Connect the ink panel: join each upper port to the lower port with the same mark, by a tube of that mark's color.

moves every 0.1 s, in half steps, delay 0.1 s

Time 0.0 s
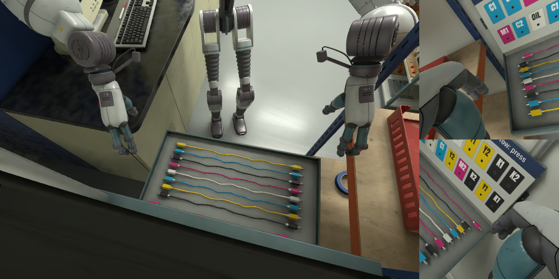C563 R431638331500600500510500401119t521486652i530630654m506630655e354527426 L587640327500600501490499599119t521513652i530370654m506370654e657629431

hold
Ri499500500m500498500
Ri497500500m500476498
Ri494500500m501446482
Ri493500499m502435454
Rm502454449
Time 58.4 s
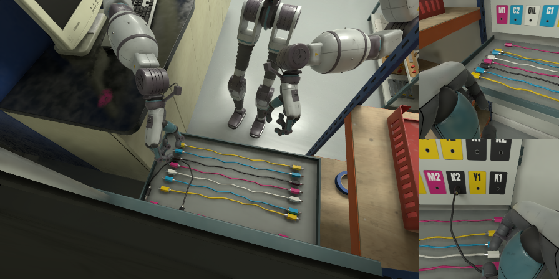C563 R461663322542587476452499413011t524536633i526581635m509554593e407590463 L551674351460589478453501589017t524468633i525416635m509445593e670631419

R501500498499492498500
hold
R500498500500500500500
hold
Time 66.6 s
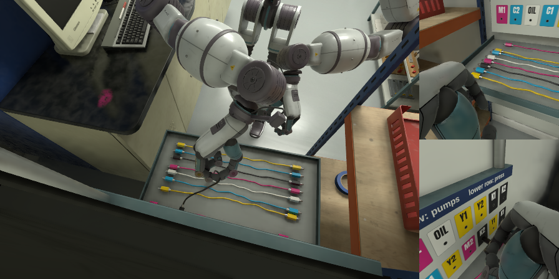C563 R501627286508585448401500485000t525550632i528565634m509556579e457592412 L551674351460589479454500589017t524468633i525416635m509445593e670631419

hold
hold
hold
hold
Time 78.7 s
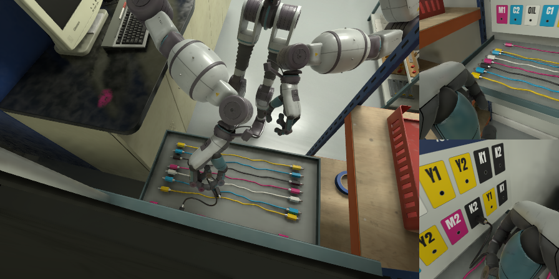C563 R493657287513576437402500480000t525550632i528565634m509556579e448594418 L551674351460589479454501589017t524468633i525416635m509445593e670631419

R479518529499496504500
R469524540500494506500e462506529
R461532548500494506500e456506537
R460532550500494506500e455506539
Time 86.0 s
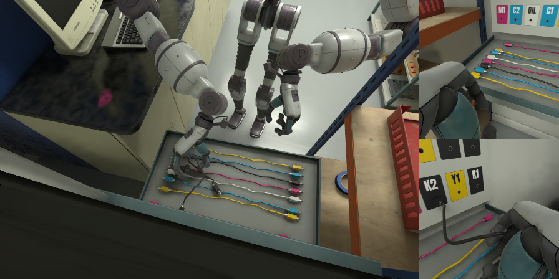C563 R477673307511580441406490469032t524534633i530594650m507578631e432602436 L551674351460589479454500589017t524468633i525416635m509445593e670631419

Ri500505502m500510507
Ri500506502m500507506
Ri500506502m500506505
R500498500i500506502m500506505
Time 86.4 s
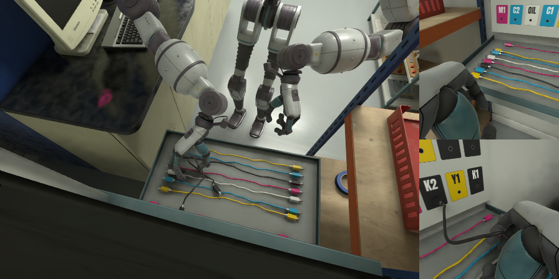C563 R477673307511580441406490469043t524534633i530601653m506594641e432602436 L551674351460589479454500589017t524468633i525416635m509445593e670631419

R501492502i500503501m500505505
R500480506m500505505
R497466513m500505504e481482505
R498456517m500506504e475476507
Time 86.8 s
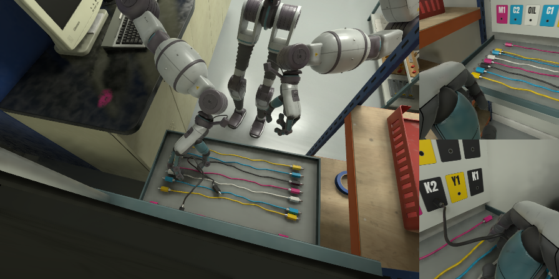C563 R477672307511580441406490469050t524534633i530607655m506601648e431601437 L551674351460589479454500589017t524468633i525416635m509445593e670631419

R497452519m500506504e474476509
R499450519m500506504e476478511
R500444515m500505503e479476506
R503440512e480472503
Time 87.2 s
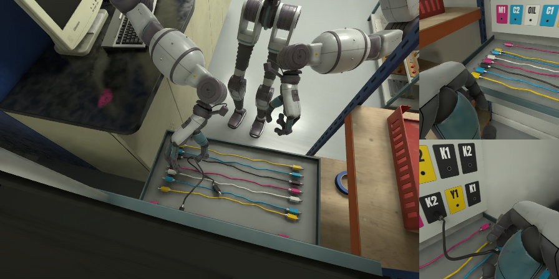C563 R476662311511580441406490469054t524534633i530607655m506609653e426596439 L551674351460589479454500589017t524468633i525416635m509445593e671631419

R507434509e483470498
R510428506e486470495
R509440504e491476496
R507456502e493482496
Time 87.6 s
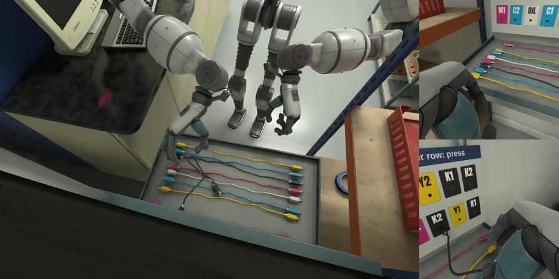C563 R477648314511580441406490468055t524534633i530607655m506612655e422590439 L551674351460589478454501589017t524468633i525416635m509445593e671631419

R502478501
hold
R500498500
hold
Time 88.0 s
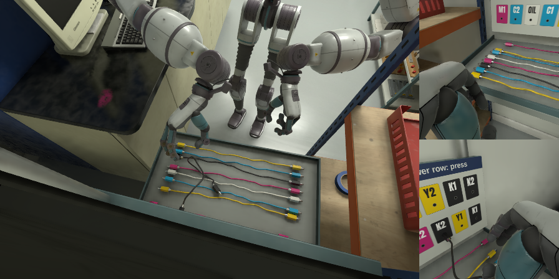C563 R478642314511580442406490468055t524534633i530607655m506612655e421588438 L551674351460589479454500589017t524468633i525416635m509445593e671631419

R502500499i494497498m500476492
R513502494i492492491m502444453
R528506490498498499500i495490486m502449440
R551512482495498495500i500490484e529518477
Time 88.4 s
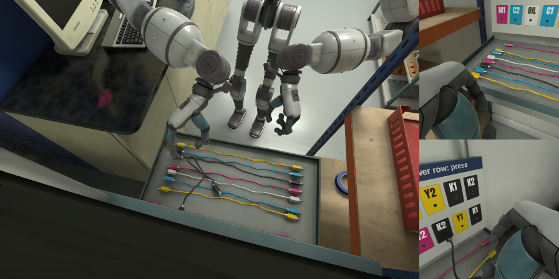C563 R479642314511580441406490468036t524534633i524602651m506579640e422588438 L551674351460589478454501589017t524468633i525416635m509445593e670631419

R570518476494498493500i502491489e543524469
R581520471492498492500i502491495e553528465
R581522471492498492500i501491499e555530466
R572536474492498492500t500505499i500498499m500500498e551534474
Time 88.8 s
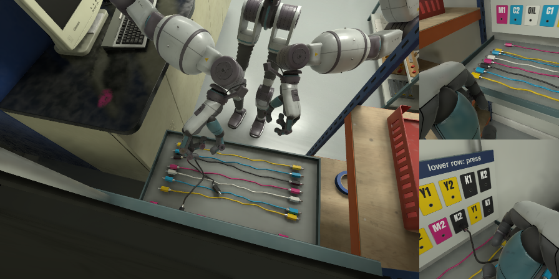C563 R492645309515577438406492467017t524534633i525589635m508554593e430593432 L551674351460589478453501589017t524468633i525416635m509445593e670631419

R559550480493498491500t500496500i500499500m500500499e547538483
R543562484493498491500t500499500i500498500e540540493
R533564485493498491500t500502499i501493498e535536499
R524558489496498493500t502515495i503484494m500500497e527530501
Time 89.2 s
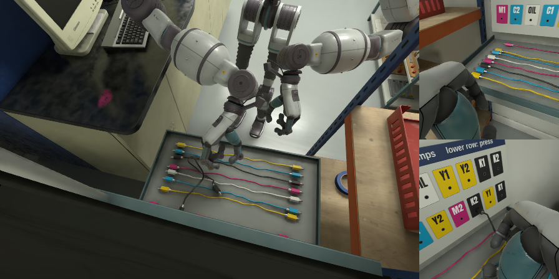C563 R505654304520573435406496466016t524533633i525585635m508554592e440600428 L551674351460589478453501589017t524468633i525416635m509445593e670631419

R517538493t500500501i500500501m500500501
R510520497499500498500
hold
hold
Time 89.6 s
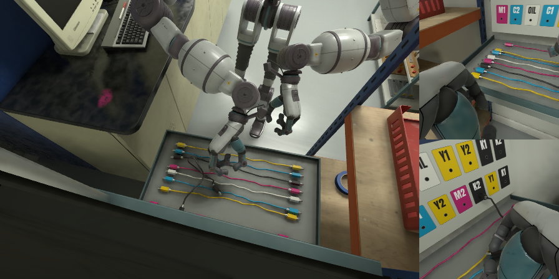C563 R510663302523571434406499466009t525537633i526580635m508554593e445605428 L551674351460589479453500589017t524468633i525416635m509445593e670631419

Rt500499500
R498502501
R496508499
R489518497
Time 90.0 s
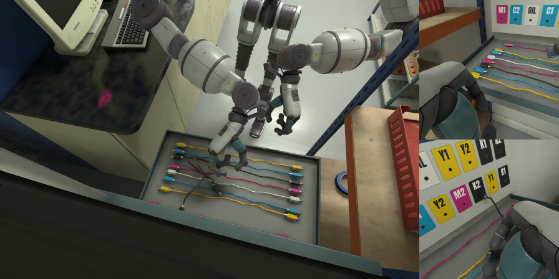C563 R509663302524571434406499466013t524534633i526582635m508554593e445605428 L551674351460589479454500589017t524468633i525416635m509445593e670631419

R480532495
R471542493e496508509
R465540493500498500500e491504511
R459530493e485500513
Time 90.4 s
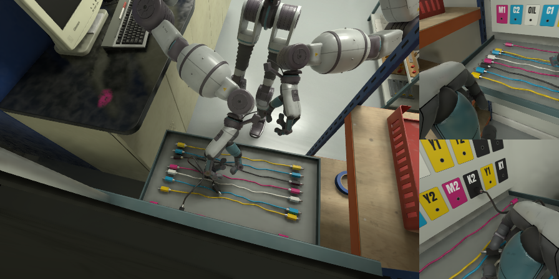C563 R505671301524571434406499466013t524534633i526582635m508554593e445607429 L551674351460589479454500589017t524468633i525416635m509445593e670631419

R463520496500498500500
R475514499500498500500
R487506499
R496502499
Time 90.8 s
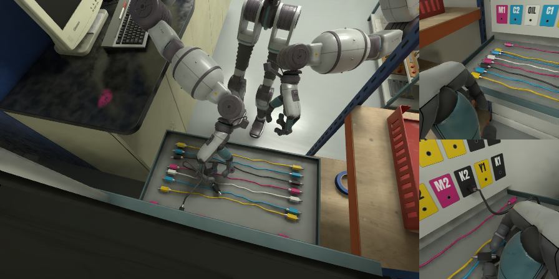C563 R498675300525571434407499464013t524534633i526582635m508554593e442607431 L551674351460589479454501589017t524468633i525416635m509445593e671631419

hold
hold
R498502492500492500500
R494506485500486500500
R490512478500480500500
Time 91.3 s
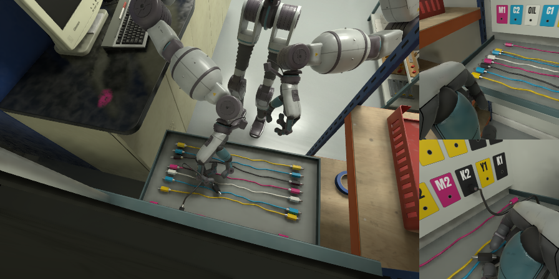C563 R498675299527571435408499461013t524534633i526582635m508554593e442607432 L551674351460589479454500589017t524468633i525416635m509445593e671631419

R489516476499476498500e487482497
R492520479499480498500
R494520487500490500500
R501522496
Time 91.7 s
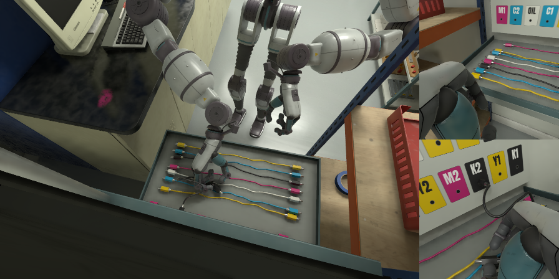C563 R497678295536571439414499449013t524534633i526582635m508554593e440604431 L551674351460589478454501589017t524468633i525416635m509445593e670631419

R501514498
hold
hold
hold
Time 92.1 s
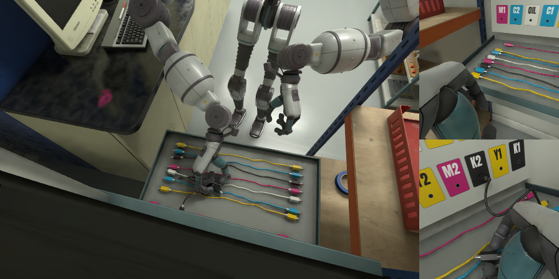C563 R497681294536571439414499449013t524534633i526582635m508554593e442606431 L551674351460589479454500589017t524468633i525416635m509445593e670631419

R501502502t500502500i500499500
Rt500505500i501495500
hold
R498500501i501495500
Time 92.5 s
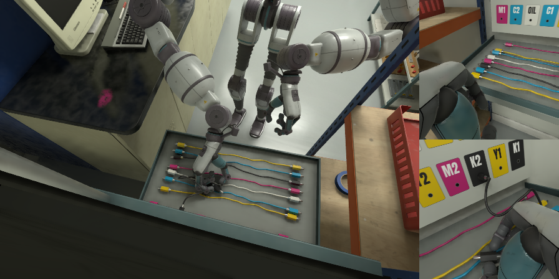C563 R497681295536571439414499449009t524537633i526579635m508554593e441606431 L551674351460589479454500589017t524468633i525416635m509445593e670631419

Ri500495500
Rt500501500i500495500
Rt500502500i500495500
Rt499500500i500499500
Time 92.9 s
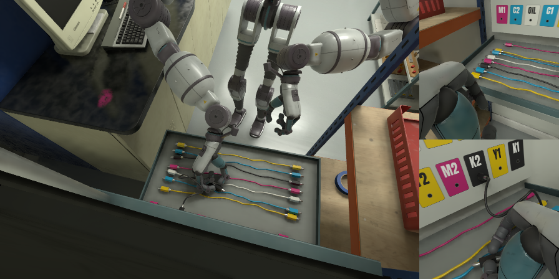C563 R497681295536571439414499449004t524539634i527574636m508554593e441606432 L551674351460589479454501589017t524468633i525416635m509445593e670631419

Rt501508497i502492496m500500498
Rt502517492i503483491m500499496
Rt504525487i505477486
Rt503526485i505476484m500500496
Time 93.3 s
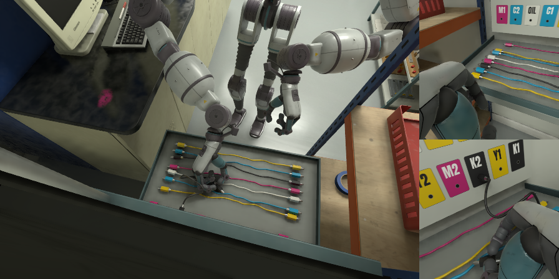C563 R497680294536571439414499449000t525543632i527569635m508553590e441606431 L551674351460589478454501589017t524468633i525416635m509445593e670631419

Rt503521489i504482489m500500496
Rt502519490i503484490m500500496
Rt499495503i499504504m500501506
Ri499501503
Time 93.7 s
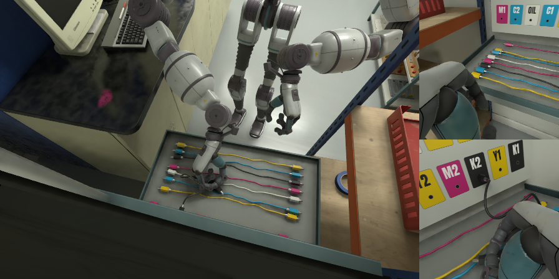C563 R497680295536571439414499449000t525549631i529563632m508553586e441606432 L551674352460589479454501589017t524468633i525416635m509445593e671631419

Ri499500503
Rt499500501i498509503
R501504498t500498500i498515503
R501500498t500494500i497521503
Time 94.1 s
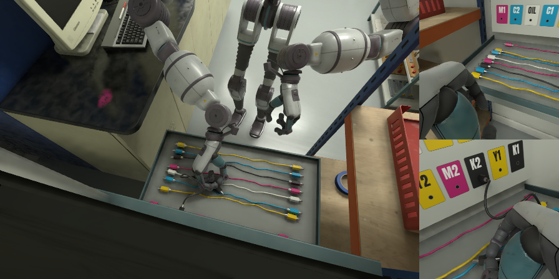C563 R497680295536571439414499449000t524544633i528565632m508554593e441606432 L551674351460589479454501589017t524468633i525416635m509445593e670631419

R499496498t500491501i497523503
R498494499t500492501i497519502
Rt500495500i498511500
hold
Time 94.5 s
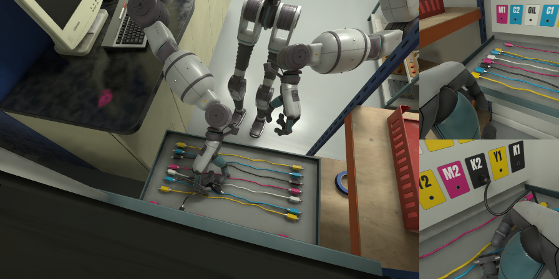C563 R497679295536571439414499449017t524535634i525591636m508555593e441606432 L551674351460589479454500589017t524468633i525416635m509445593e671631419

Ri500499500
Ri500496500
Ri500494500
Ri500494500
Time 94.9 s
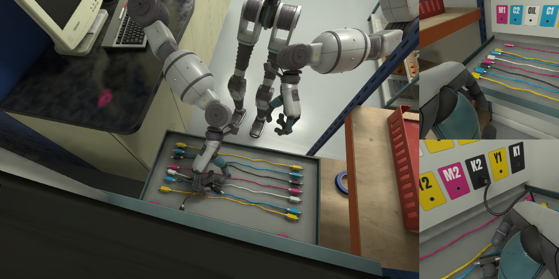C563 R497679295536571439414499449018t524534633i525590635m508555593e441606432 L551674351460589478454501589017t524468633i525416635m509445593e670631419

Ri500495500
Ri500495500
Ri500496500
hold
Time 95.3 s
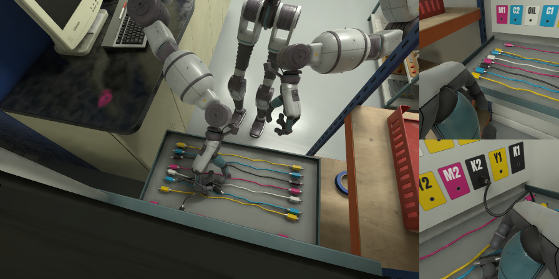C563 R497679295536571439414499449014t524534633i525583636m508555593e441606432 L551674351460589478454501589017t524468633i525416635m509445593e670631419

hold
Ri500499499
hold
R498498501506498498500
R497496503512498499500
R495492505520498499500i500501500e488460480
